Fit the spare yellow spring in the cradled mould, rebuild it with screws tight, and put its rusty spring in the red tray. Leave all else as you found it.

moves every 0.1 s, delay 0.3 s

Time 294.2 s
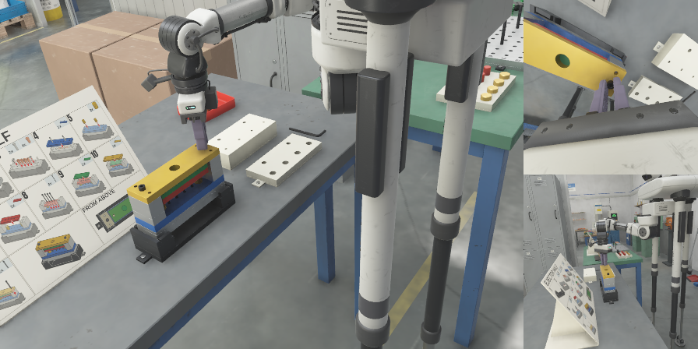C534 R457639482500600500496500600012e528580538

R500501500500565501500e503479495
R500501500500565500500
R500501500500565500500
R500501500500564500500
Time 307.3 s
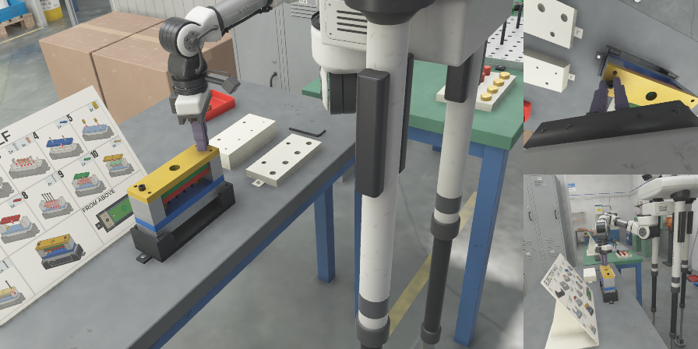C534 R457640482500600500493500400012e529571536

R500500500500564500500
R500500500500563500500e500497499
R500500500500560500500e500503501
R500500500500552500510
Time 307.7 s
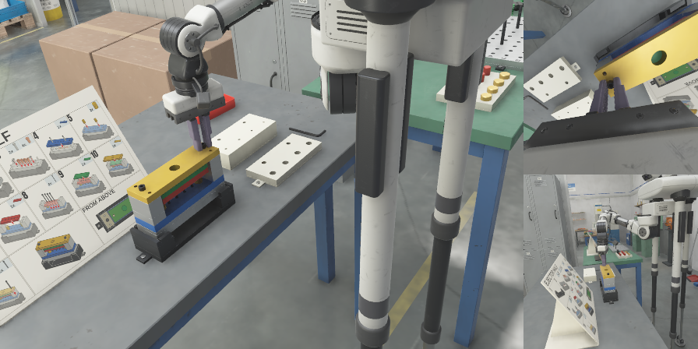C534 R457640482500600501412500452012e529566535

R500500500500533500509
Re500499500
hold
R500500500500497500500
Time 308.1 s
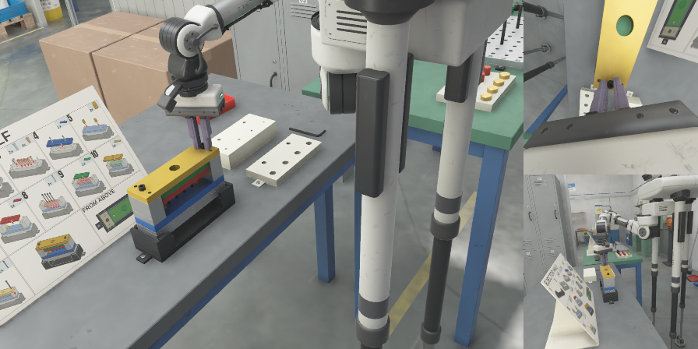C534 R457640482500600500404500528012e529566535

R500500500500480500500
R500500499500460500500
R500500500500445500500
R500500500500439500500
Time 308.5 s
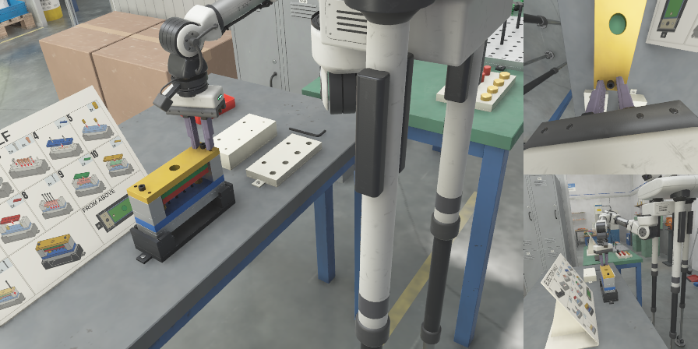C534 R457640482500600500404500529021e529566535

R500500500500437500500
R500500500500436499500e498520505
R500500500500436499500
R499500500500436500500
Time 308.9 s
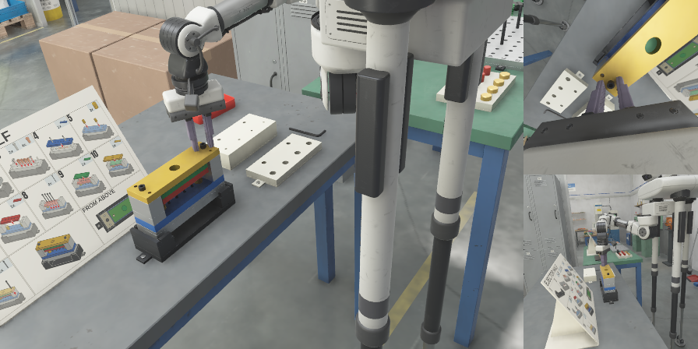C534 R457640482500600500411500455021e529571536

R500500500500436500500
R500500500500436500500
R500500500500436499500
R500500501500436499500
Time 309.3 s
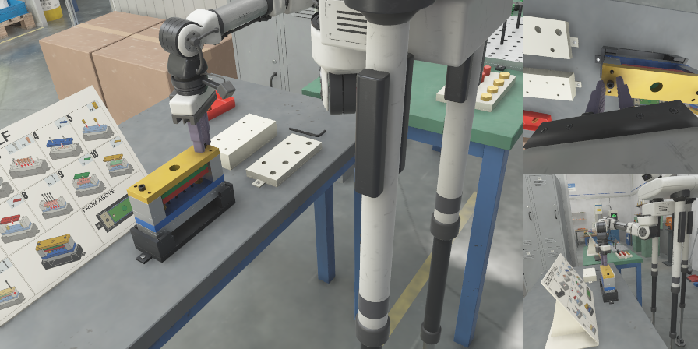C534 R457640482500600500480500402021e528578538

R500500500500436500500e499517502
R500500500499436500500
R500500500500436499500
R500500500500436499500
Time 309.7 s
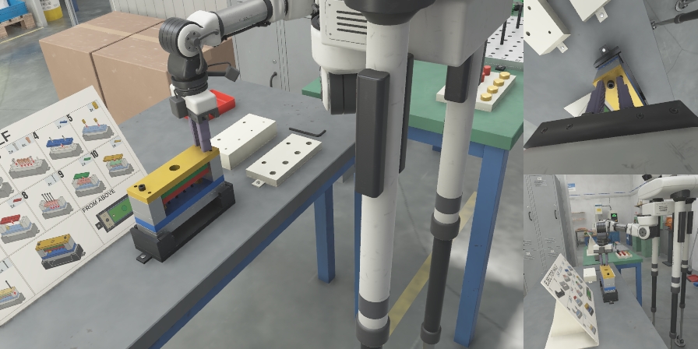C534 R457640482500600500564500423021e528583538

R500500500500436500500
R500500500500436500500
R500500500500436500500
R500500500500436499500e499500500
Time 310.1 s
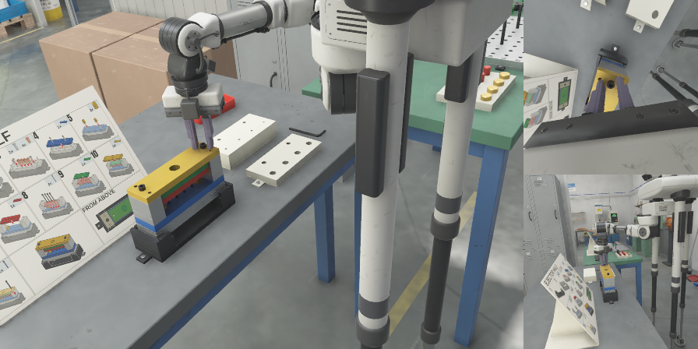C534 R457640482500600500600500502021e527589539

R500500500500436499500e502493501
R500500500500437499479
R500500500500441500500
R500500500500448500500
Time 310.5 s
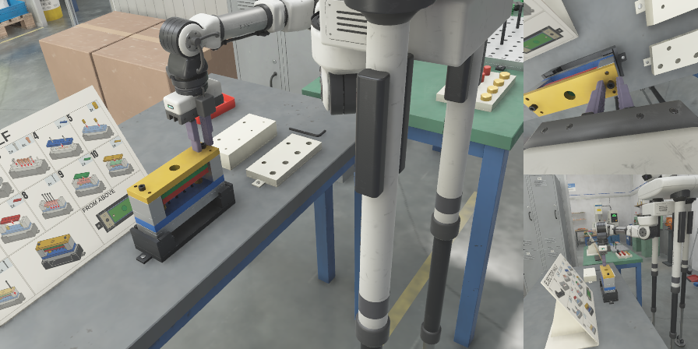C534 R457640482500600500561500579021e527592539

R500500500500467500500
hold
hold
hold
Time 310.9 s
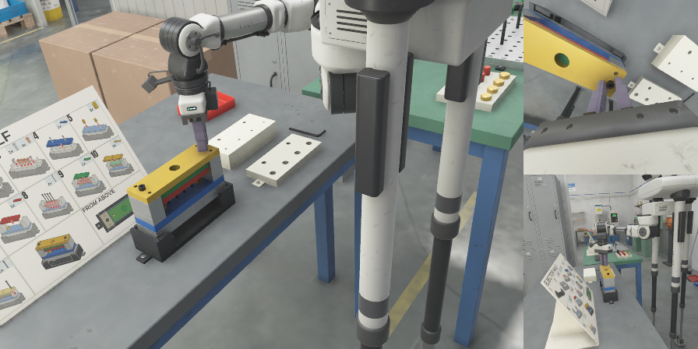C534 R457639482500600500487500599012e527592539

R500500500500500500500
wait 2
R500500500500520500500
R500500500500542500500
R500500500500556500500
R500500500500561500500
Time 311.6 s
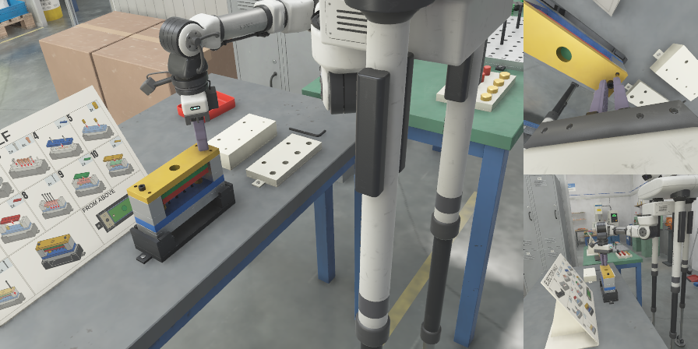C534 R457639482500600500483500598012e526593539

R500500500500563500500
R500500500500564501500
R500500500500564501500
R500500500500564500500e501491499
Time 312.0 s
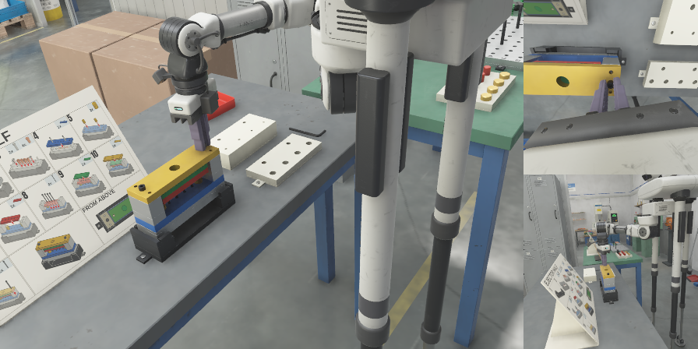C534 R457639482500600500549500587012e527589539

R500500500500564500500
R500500500500564500500
R500500500501564500500
R500500500501564500500
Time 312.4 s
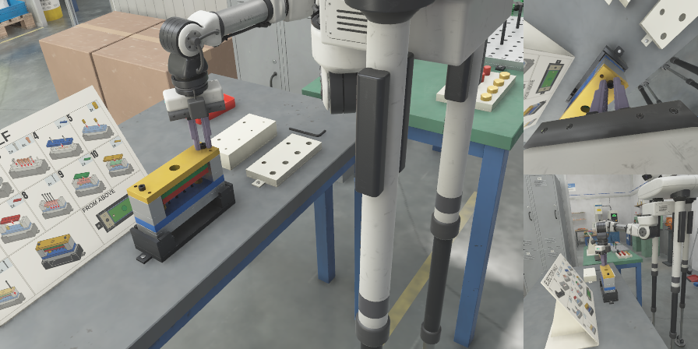C534 R457640482500600500596500527012e528584539

R500500500500564501500
R500500500500564501500
R500500500500564501500
R500500500501564500500
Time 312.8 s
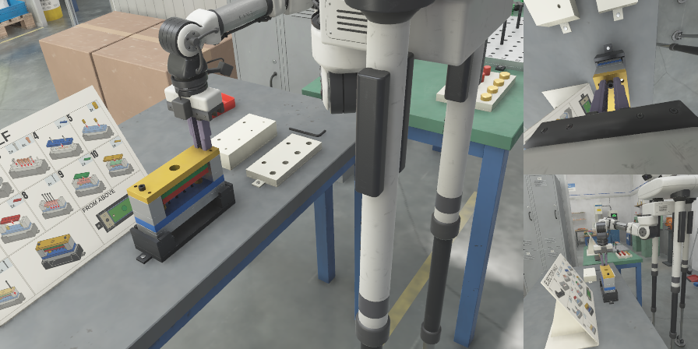C534 R457640482501600500574500433012e528578538

R500500500501563500500e500485496
R500500500500563500500
R500500500500564500500
R500500500500564500500e500492498
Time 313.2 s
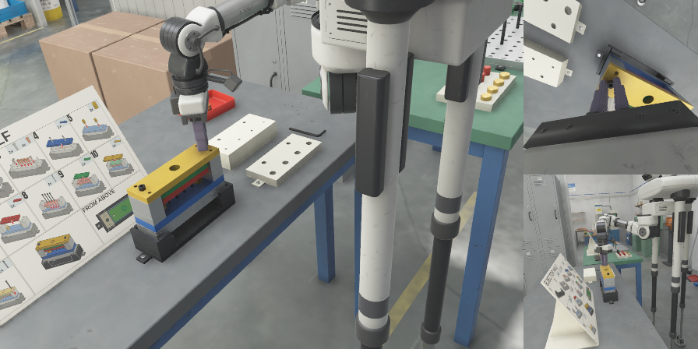C534 R457640482500600500493500400012e529571536

R500500500500564500500e499501500
R500500500501563500500
R500500500501560500500e499488496
R500500500500552500510e501502501
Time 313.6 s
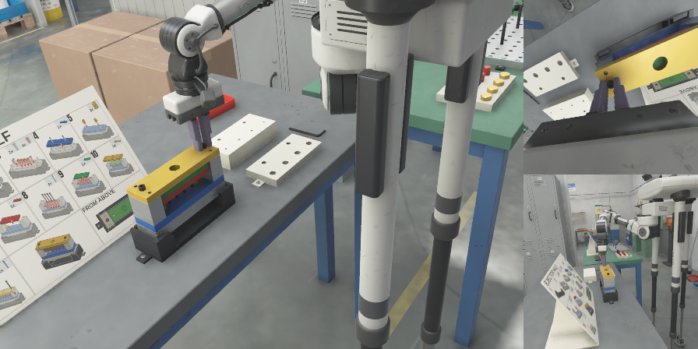C534 R457640482500600500425500434012e529566535

R500500500500533500509e500511504
hold
hold
R500500499500496500500
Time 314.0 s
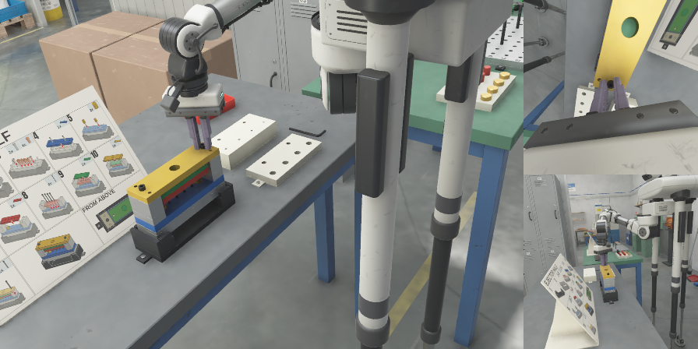C534 R457640482500600500402500521012e529565534

R500500500500480500500
R500500500500460500500
R500500500500445500500
R500500500500439500500e499520505
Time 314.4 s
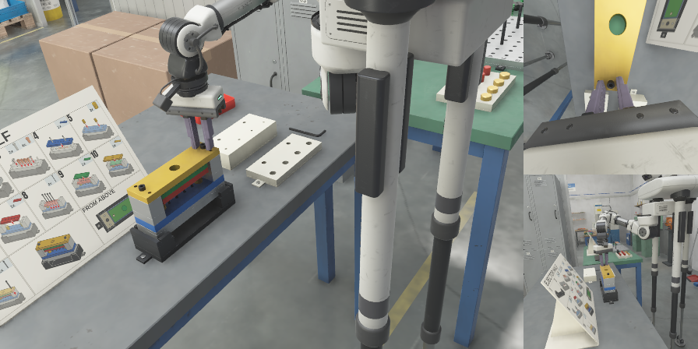C534 R457640482500600500405500532021e529567535

R500500501500437500500
R500500500500436500500
R500500500500436500500
R500500500500436499500
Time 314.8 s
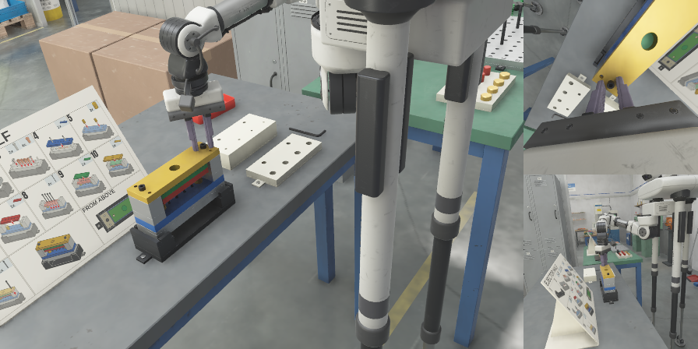C534 R457640482500600500403500475021e529572536

R500500500500436499500
R500500500500436500500e498517502
R500500500500436500500
R500500500500436500500
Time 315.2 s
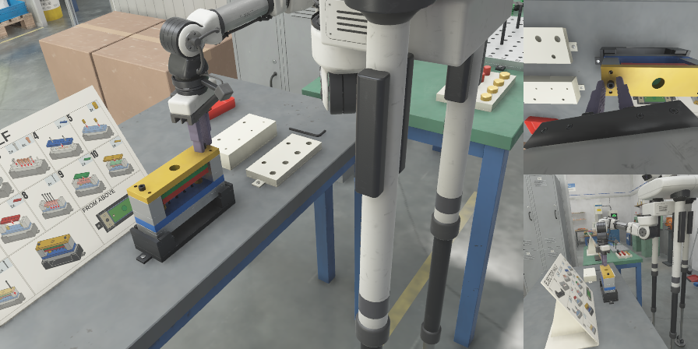C534 R457640482500600500470500405021e528579538

R500500500500436500500
R500500500500436499500
R500500500500436499500
R500500500500436499500
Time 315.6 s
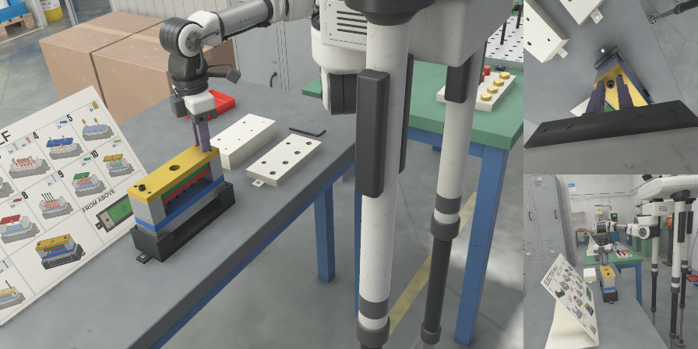C534 R457640482500600500555500417021e528585539

R500500500500436500500e499514501
R500500500500436500500
R500500500500436500500
R500500500500436499500e500495500
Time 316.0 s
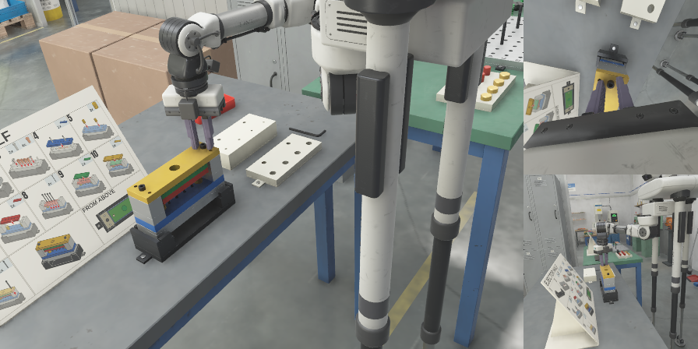C534 R457640482500600500598500480021e527589539

R500500500500436499500e501490500
R500500500500437499479
R500500500500441500500
R499500500500448500500
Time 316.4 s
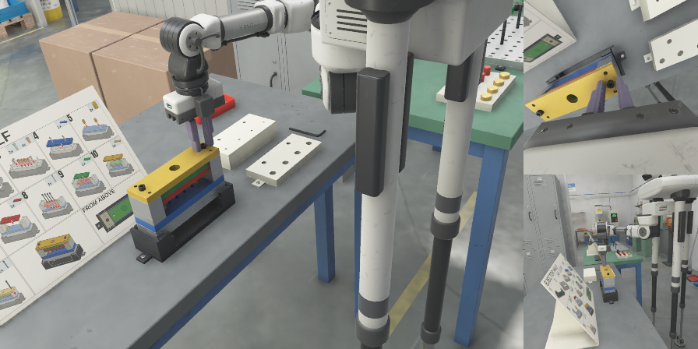C534 R457640482500600500569500573021e527592539

R500500500500468500500
R500500500500487500500
hold
hold
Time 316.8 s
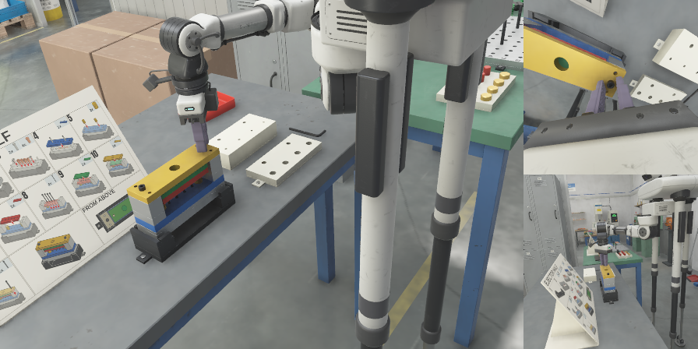C534 R457640482500600500494500600021e526592539

hold
hold
R500500500500520500500
R500500500500542500500
R500500500500556500500
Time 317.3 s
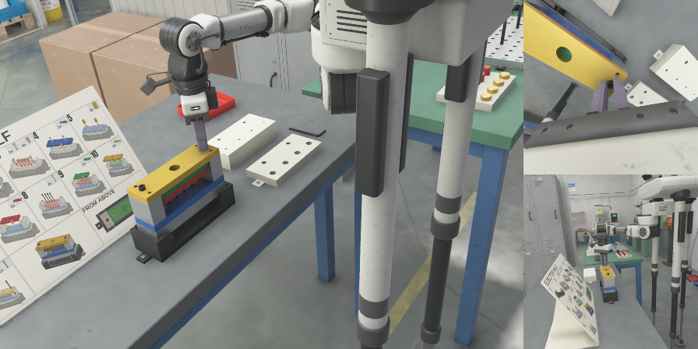C534 R457640482500600500482500598012e526593539

R500500500500561500500
R500500500500563500500
R500500500500564501500e503493500
R500500500500564501500
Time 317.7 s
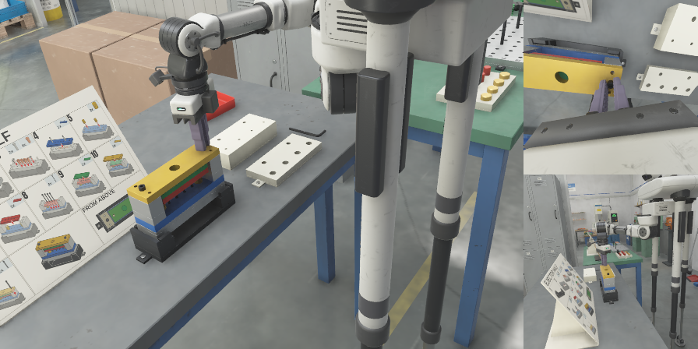C534 R457640482500600500539500592012e527590539

R500500500500564501500
R500500500500564500500
R500500500500564500500
R500500500500564501500
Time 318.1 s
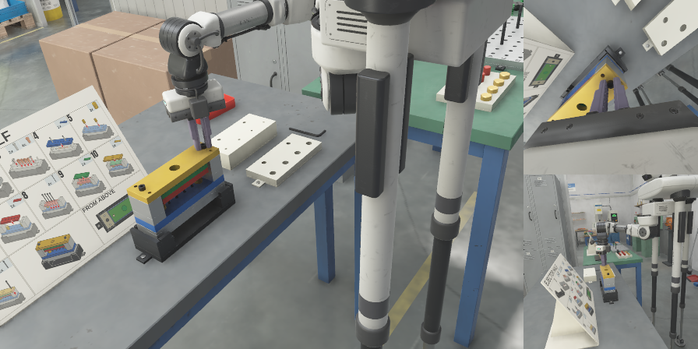C534 R457640482500600500596500527012e527586539

R500500500500564501500
R500500500500564500500
R500500500500564500500
R500500500501564500500e501486498
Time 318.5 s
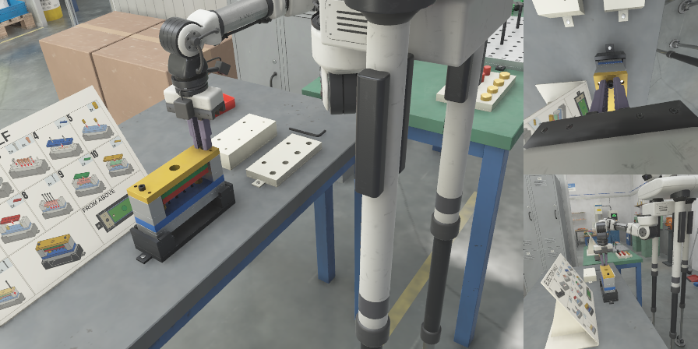C534 R457640482500600500581500442012e528580538

R499500500501564500500
R499500500501564500500
R499500500500564501500
R500500500501564501500
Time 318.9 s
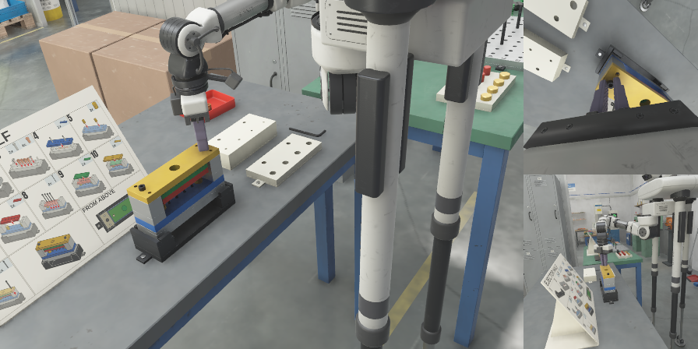C534 R458640482500600500505500400012e529574537

R500500500501564501500
R500500500500564500500e499499499
R500500500500563500500e499504501
R500500500500559500500
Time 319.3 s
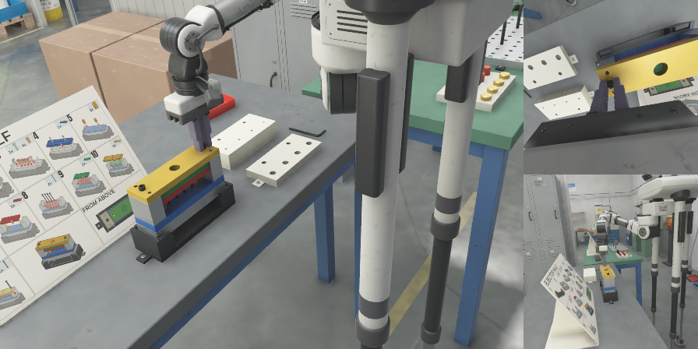C534 R457640482500600500425500434012e529567535

R500500500500552500500
R500500500500498500500
hold
hold
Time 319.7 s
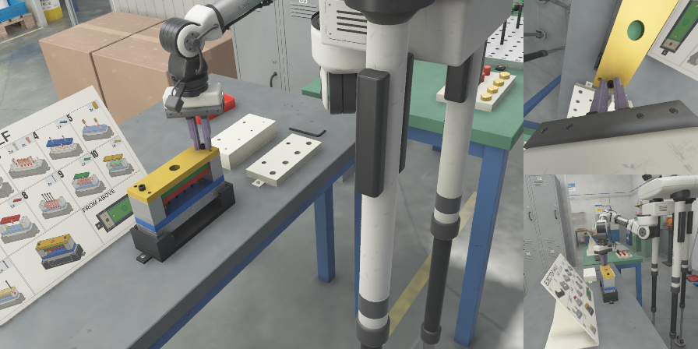C534 R457640482500600500400500503012e529565534

hold
hold
R500500500500500500511
hold
hold
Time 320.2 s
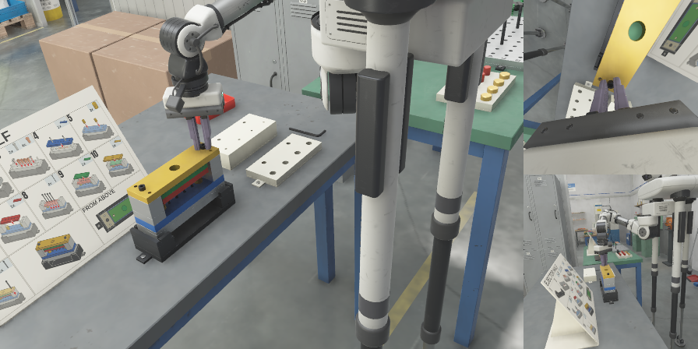C534 R457640482500600500400500502011e529564534

hold
hold
R500495500
R500488500
R500482500e503502501
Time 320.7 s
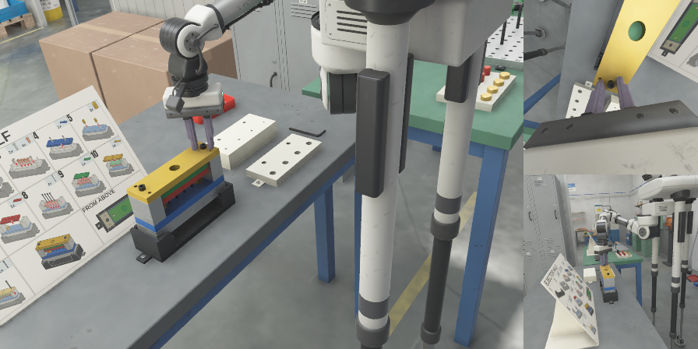C534 R457640482500600500400500502023e529564534

R500481500e501512504
R500487500e500513504
hold
hold
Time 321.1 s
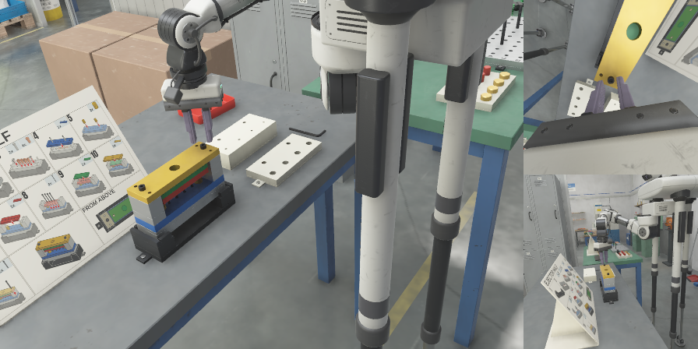C534 R457636482500600500400500502023e530564534

hold
B498499500
B489494500
B475487500
B464481500
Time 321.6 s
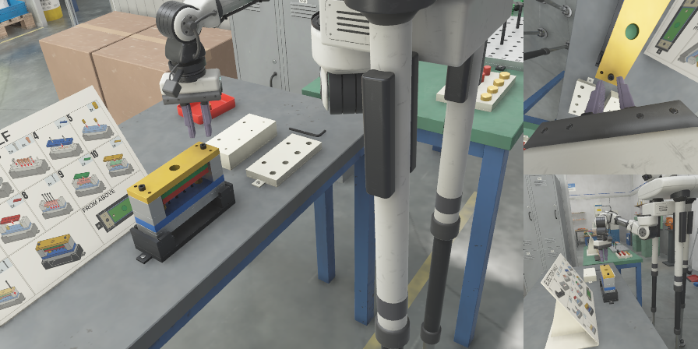C534 R457632482500600500400500502023e530567535

B462480500
B470485500
B485493500
hold
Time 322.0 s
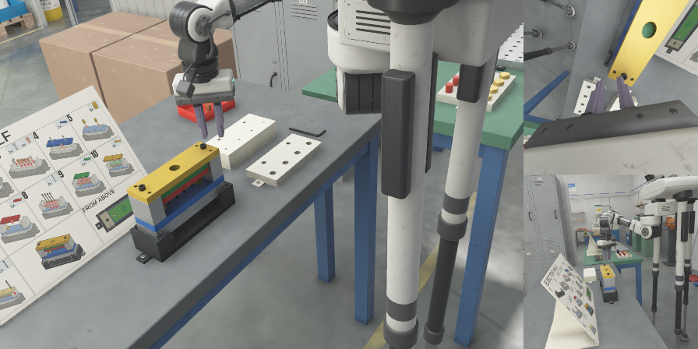C534 R466632480500600500400500502023e539567533

R498501500
hold
hold
hold
